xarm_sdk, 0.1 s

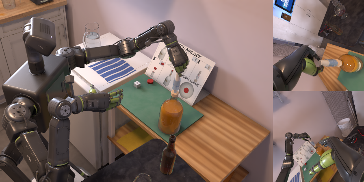R 367 -58 495, -7 95 -32, 100 7 -1, 96, tips 15 -12 123, 21 106 124, 4 106 125, -13 107 122, -28 104 102. L 608 282 401, 30 20 -94, -53 85 1, 10, tips 16 -29 124, 16 -63 125, 6 -44 65, -11 -42 58, -22 -41 52. Base. Camera 695 -887 1266, -18 73 -66, 96 29 5
right.set_servo_cartesian([366.6, -58.1, 495.3, -178.2, -71.5, 92.2])
right.set_gripper_position(850)
right.move_thumb(15.0, -12.0, 123.1)
right.move_index(21.1, 105.6, 124.2)
right.move_middle(3.9, 106.2, 125.3)
right.move_ring(-12.5, 106.7, 121.6)
right.move_little(-28.2, 104.4, 102.2)
left.set_servo_cartesian([607.9, 282.4, 400.5, 179.3, 20.7, -148.2])
left.set_gripper_position(86)
left.move_thumb(16.5, -29.0, 124.0)
left.move_index(15.6, -62.9, 125.3)
left.move_middle(6.2, -44.4, 64.8)
left.move_ring(-10.5, -42.4, 57.7)
left.move_little(-21.8, -41.0, 52.1)
base.move(0.0, 0.0, 0.0)

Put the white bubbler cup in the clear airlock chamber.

right.set_servo_cartesian([366.3, -58.4, 495.4, -178.4, -71.5, 92.4])
left.set_servo_cartesian([607.3, 282.5, 385.4, 179.3, 20.7, -148.2])
left.set_gripper_position(0)
left.move_thumb(17.1, -35.7, 122.3)
left.move_index(16.4, -56.4, 123.7)
left.move_middle(6.2, -44.5, 64.8)
left.move_ring(-10.2, -42.2, 57.5)
left.move_little(-21.5, -41.1, 52.1)
